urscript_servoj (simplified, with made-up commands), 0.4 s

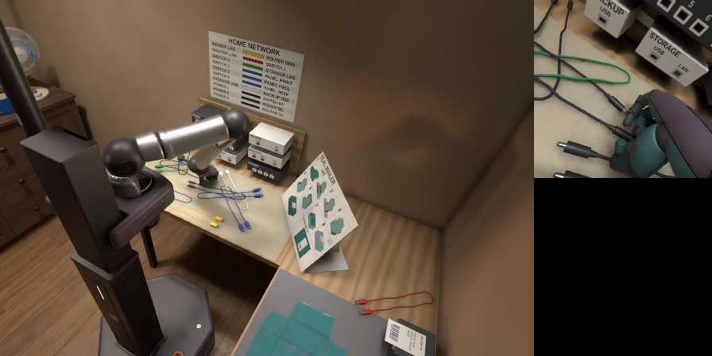R joints 35 83 35 110 10 -38 -48, 497 50 -4, -1 14 -99, 100 5 0, 10, tips 17 29 106, 18 65 108, 6 43 75, -10 40 66, -21 39 60. Torso joints 782. Base. Camera -411 -650 997, 71 29 -64, 45 -89 9
servoj([0.6165, 1.4409, 0.6089, 1.9167, 0.1675, -0.6596, -0.8304])
rq_move(229)
set_thumb([0.017, 0.029, 0.106])
set_index([0.018, 0.065, 0.108])
set_middle([0.006, 0.043, 0.075])
set_ring([-0.010, 0.040, 0.066])
set_little([-0.021, 0.039, 0.060])
set_torso([0.782])
set_base([0.000, 0.000, 0.0000])

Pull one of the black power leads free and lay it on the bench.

servoj([0.6133, 1.4418, 0.6100, 1.9180, 0.1696, -0.6633, -0.8297])
set_thumb([0.018, 0.029, 0.107])
set_index([0.017, 0.065, 0.108])
set_middle([0.006, 0.043, 0.074])
set_ring([-0.010, 0.041, 0.066])
set_base([0.000, 0.000, 0.0001])
